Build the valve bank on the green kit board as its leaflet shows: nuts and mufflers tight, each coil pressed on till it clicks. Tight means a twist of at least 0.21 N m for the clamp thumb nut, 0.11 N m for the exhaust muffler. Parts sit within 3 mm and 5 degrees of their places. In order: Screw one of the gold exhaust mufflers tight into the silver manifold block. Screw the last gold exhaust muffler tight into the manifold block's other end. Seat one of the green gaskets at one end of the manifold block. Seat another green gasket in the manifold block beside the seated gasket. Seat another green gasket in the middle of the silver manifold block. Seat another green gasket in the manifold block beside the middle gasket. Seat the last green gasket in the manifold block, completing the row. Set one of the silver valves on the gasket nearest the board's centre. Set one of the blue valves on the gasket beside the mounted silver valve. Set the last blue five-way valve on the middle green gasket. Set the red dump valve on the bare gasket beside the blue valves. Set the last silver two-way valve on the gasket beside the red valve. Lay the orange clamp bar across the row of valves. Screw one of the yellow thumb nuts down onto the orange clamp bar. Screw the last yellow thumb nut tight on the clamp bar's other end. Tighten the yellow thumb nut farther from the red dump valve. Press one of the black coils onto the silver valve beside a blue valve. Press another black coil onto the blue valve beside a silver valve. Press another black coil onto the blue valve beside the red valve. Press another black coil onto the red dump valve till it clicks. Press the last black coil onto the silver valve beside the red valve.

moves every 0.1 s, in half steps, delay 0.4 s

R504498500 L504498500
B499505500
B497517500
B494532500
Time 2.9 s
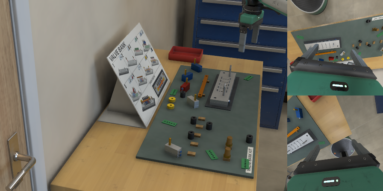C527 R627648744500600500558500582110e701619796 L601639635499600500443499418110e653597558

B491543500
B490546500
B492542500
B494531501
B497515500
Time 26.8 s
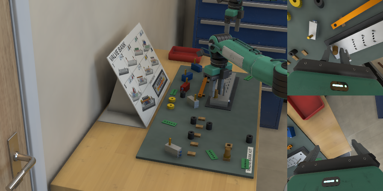C527 R613673763500600500558500582110e703624788 L576693639500600499581501559031e617636556

L503498502500400500500
L503498502502396501500
L502498501500394500500
L503498499500394500500e496500507
L502498501500396500500
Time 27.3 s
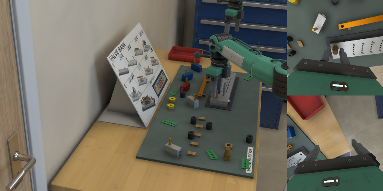C527 R613673763500600500558500582110e703625788 L576693639499600499559501581031e617637556

L502496501499396502500
L504498500499396502500
L504498500500394500500
L503498499500394500500e497500505
L502496501500396500500
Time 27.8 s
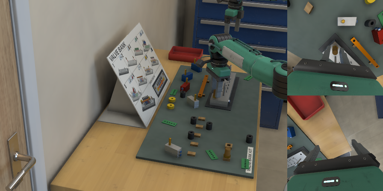C527 R613672763500600500558500582110e703624788 L576693639500600499459500591031e618637556

L502496501500396500500
L503498502500394500500
L502498501499394502500
L503498499499396502500e497496501
L503498499500396500500
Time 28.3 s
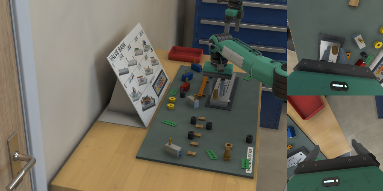C527 R613672763500600500558500582110e703624788 L576693639500600499404500527031e618638556

L503496499502396501500
L503496502500396500500
L504498500500394500500
L502498501500394500500
L502498501500396500500
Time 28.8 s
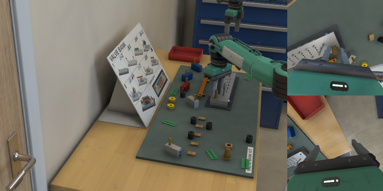C527 R613673763500600500558500582110e703625788 L576693639500600499429499429031e617638556

L502496501502396501500
L503498499499394502500e498500503
L503498499500394500500
L503498502500402500500
L504498500500438500500
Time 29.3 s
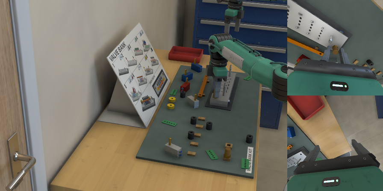C527 R613673763500600500558500582110e703625788 L576693639500600499518499402031e618639556

L502496501
hold
hold
L503498499499500502469
hold
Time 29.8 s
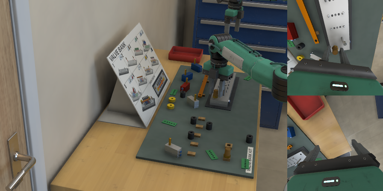C527 R613673763500600500558500582110e703624788 L576693639500600499581499441031e618640556

hold
hold
L503498502500508500500
L503498502500542500500
L503498502500580500500
L503498502500602500500e497492501
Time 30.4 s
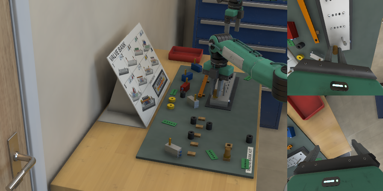C527 R613673763500600500558500582110e703624788 L576693639500600499581500441017e618639556

L504498500500606500500
L504498500501606498500
L504498500501604498500
L504498500500604500500
L503498499500606500500
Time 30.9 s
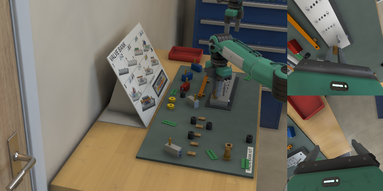C527 R613673763500600500558500582110e703625788 L576693639499600499543499410017e618639556

L503498499498606499500
L503498499498604499500e496498507
L503498499500604500500
L503498499500606500500
L503498499500606500500
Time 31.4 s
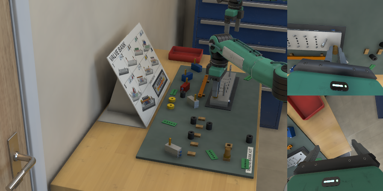C527 R613673763500600500558500582110e703625788 L576693639499600500450499413017e618639556

L503498499500604500500
L503498499500604500500e496492503
L503498499499604502500
L503498499499606502500
L501498498498606499500
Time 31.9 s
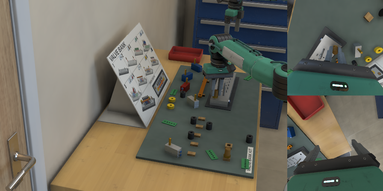C527 R613673764500600500558500582110e703624788 L576693639500600500400500492017e618638556

L501498498500606500500
L501498498499604502500
L501498498499604502500
L500498500500604500500
L500498500500606500500e496496507
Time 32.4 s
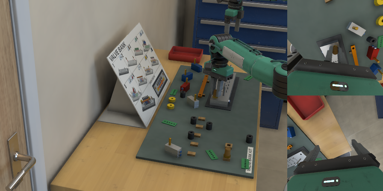C527 R613673763500600500558500582110e703625788 L576693639500600500429500571017e617637556

L500498500499606502500
L500498500499604502500
L502498501500598500500
L502498501500562500500
L502498501500524500500
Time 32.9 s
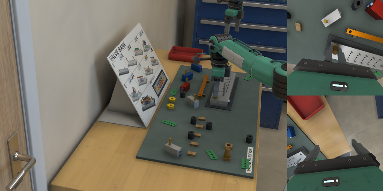C527 R613672763500600500558500582110e703624788 L576693639500600499527501596017e617637556

hold
hold
L502498501502500501515
L502498501502500501514
hold
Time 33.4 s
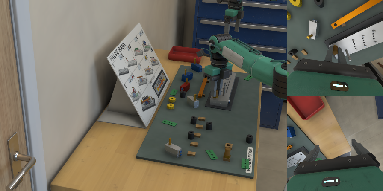C527 R613673763500600500558500582110e703624788 L576694639500600499581501559017e617637556

hold
L503496499500492500500
L503496499500456500500
L503498499500418500500e496496503
L502498501499400502500
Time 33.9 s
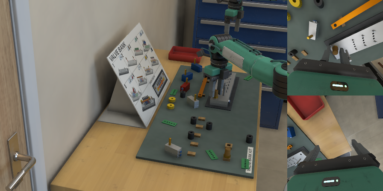C527 R613673763500600500558500582110e703624788 L576694639500600500581501559031e618637556

L502496501499396502500
L503496502500394500500
L503498499500394500500
L503498499500396500500
L502498501500396500500
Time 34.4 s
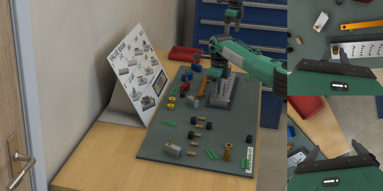C527 R613673763500600500558500582110e703625788 L576694639499600499543501590031e617636556

L503498502500394500500e497500505
L502498501500394500500
L503496499499396502500
L503498499500396500500
L503498502500394500500
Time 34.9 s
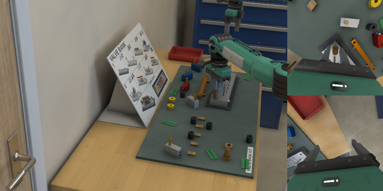C527 R613673763500600500558500582110e703625788 L576694639500600499450500587031e618638556

L503498502500394500500
L503496502500396500500e496500507
L503496499500396500500
L503498499500396500500
L503498499500394500500
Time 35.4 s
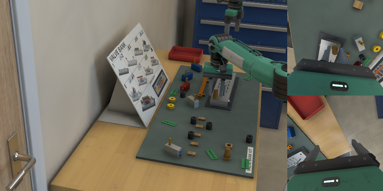C527 R613673763500600500558500582110e703624788 L576694639500600499400500508031e618638556

L502498501499394502500
L502498501499396502500e496496503
L503498502500396500500
L503496499502394501500
L503496499502394501500
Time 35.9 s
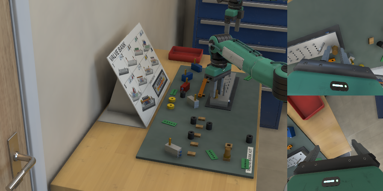C527 R613673763500600500558500582110e703624788 L576694639500600499437499423031e618639556

L503498499500396500500
L502498501500396500500
L503498502500402500500
L503496502500438500500
L503496499500476500500
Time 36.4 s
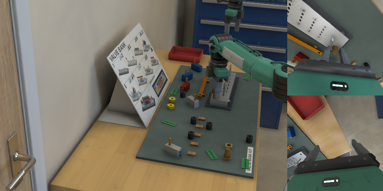C527 R613673764500600500558500582110e703624788 L576694639499600499518499402031e618639556

L503498499
hold
L502498501499502502469
hold
L503496502500500500500
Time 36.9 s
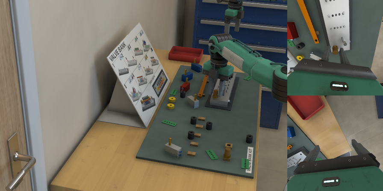C527 R613673763500600500558500582110e703625788 L576693639500600499581500442031e618640556

hold
L503496502500508500500
L502498501500544500500
L502498501500582500500e497496505
L503498502500600500500
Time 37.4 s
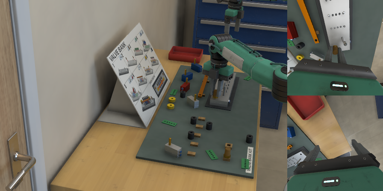C527 R613673763500600500558500582110e703625788 L576694639500600499581500441017e618640556

L504498500500604500500
L504498500500606500500
L504498500500606500500
L504498500500604500500e496494503
L503498499498604499500
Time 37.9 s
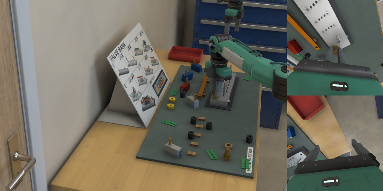C527 R613672763500600500558500582110e703624788 L576694639499600499543499410017e618639556

L503498499498606499500
L503498499498606499500
L503498499500604500500
L503498499500604500500
L503498499500606500500
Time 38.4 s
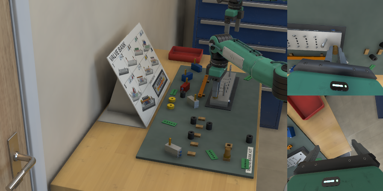C527 R613673763500600500558500582110e703625788 L576694639499600499451499413017e618638556

L503498499498606499500e495492504
L503498499498604499500
L503498499500604500500
L503498499500606500500
L501498498500606500500
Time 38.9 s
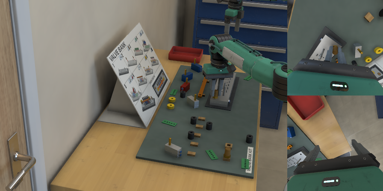C527 R613673764500600500558500582110e703625788 L576694639500600500400500491017e618639556

L501498498499604502500
L501498498499604502500
L501498498500606500500e496498507
L500498500500606500500
L500498500499604502500
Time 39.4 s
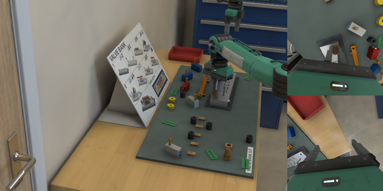C527 R613673763500600500558500582110e703625788 L576694639500600500436500577017e618638556

L500498500499604502500
L500498500500606500500e497498505
L502498501500598500500
L502498501500562500500
hold
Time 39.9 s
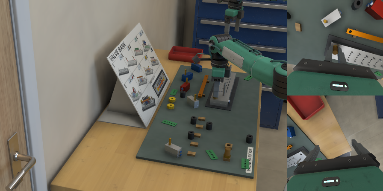C527 R613673763500600500558500582110e703624788 L576694639500600499527501596017e617637556

L502498501502504501500
hold
hold
L502498501499500502514
hold
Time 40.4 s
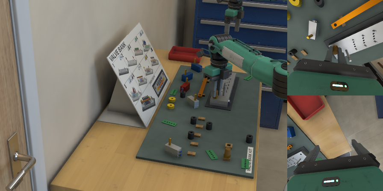C527 R613673763500600500558500582110e703624788 L576694639500600499580501559017e617637556

L502498501500500500500
hold
L503496499500492500500
L504496500500456500500
L504498500500418500500
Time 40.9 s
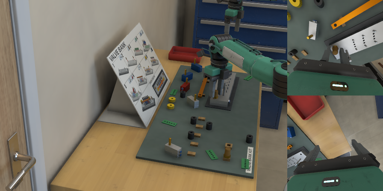C527 R613673763500600500558500582110e703624788 L576694639499600499581501559031e617637556

L502498501500400500500e496496503
L502496501499396502500
L502496501499394502500
L503496499500396500500
L503498499502396501500
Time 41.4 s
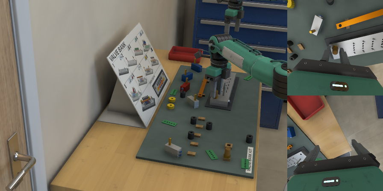C527 R613673763500600500558500582110e703624788 L576694639500600499566501575031e618637556

L503498499499394502500
L502498501499394502500
L502498501500396500500
L503498502500396500500e496500507
L503498502500396500500
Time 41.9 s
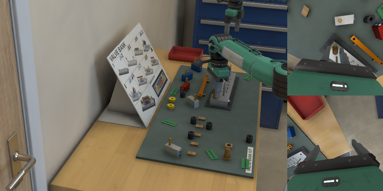C527 R613672763500600500558500582110e703625788 L576694639500600499477501597031e618637556

L502496501500394500500
L503498499500394500500
L503496499500396500500
L504498500499396502500e497502505
L503498502499394502500
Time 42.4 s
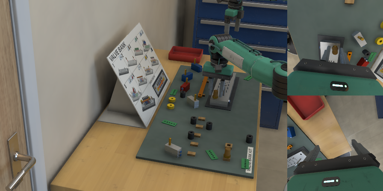C527 R613672763500600500558500582110e703624788 L576694639500600499404500527031e617638556

L502498501502394501500
L503498499502396501500
L503496499500396500500e497496501
L502496501500396500500
L502496501500394500500
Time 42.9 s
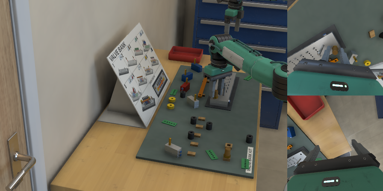C527 R613672763500600500558500582110e703624788 L576694639499600499423499436031e618638556

L504498500500394500500
L503498499500396500500
L502498501500396500500
L502498501500402500500
L504498500499438502500
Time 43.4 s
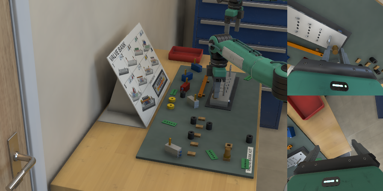C527 R613673764500600500558500582110e703625788 L576694639500600499509499400031e618638556

L503496499499476502500
L502496501
hold
L502498501502502501469
hold
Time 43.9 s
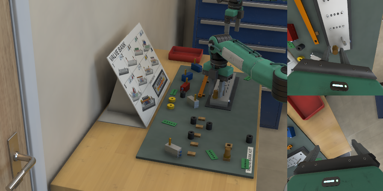C527 R613673763500600500558500582110e703625788 L576694639500600499578499438031e618640556

L504498500500500500500
hold
L504498500500508500500
L504498500500544500500
L504498500500582500500e496496507
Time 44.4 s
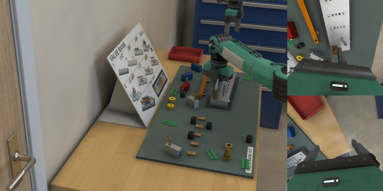C527 R613673763500600500558500582110e703625788 L576694639499600499581500441017e618640556

L504498500500600500500
L504498500500604500500
L504498500498606499500
L504498500498606499500
L504498500500606500500e496492503
